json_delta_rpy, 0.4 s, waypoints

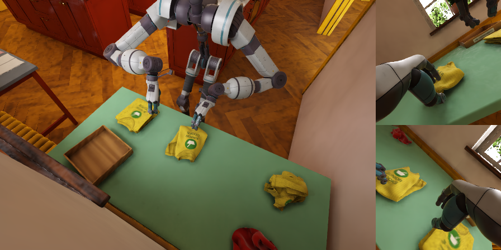R 589 10 148, 0 1 -100, 94 35 1, 41, tips 21 27 153, 30 89 154, 6 89 154. L 516 254 50, 46 0 -89, -89 0 -46, 44, tips 22 -26 153, 30 -90 155, 6 -90 154. Base. Camera 1124 501 974, -51 -26 -82, -48 87 2

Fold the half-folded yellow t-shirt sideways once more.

{"right": {"position": {"x": 0.1, "y": 0.0, "z": -0.1}, "thumb": {"thumb_x": -0.2, "thumb_y": 0.0, "thumb_z": -0.1}, "middle": {"middle_x": 0.0, "middle_y": 0.5, "middle_z": 0.2}}, "left": {"position": {"x": -4.9, "y": -0.3, "z": 10.2}, "rotation": {"roll": 0.0, "pitch": 1.6, "yaw": 0.0}, "thumb": {"thumb_x": -0.1, "thumb_y": 0.5, "thumb_z": 0.1}, "index": {"index_x": 0.0, "index_y": 0.2, "index_z": 0.0}, "middle": {"middle_x": -0.5, "middle_y": -0.6, "middle_z": -0.4}}, "base": {"forward": 0.0, "left": -0.6, "turn_left": 0.0}}
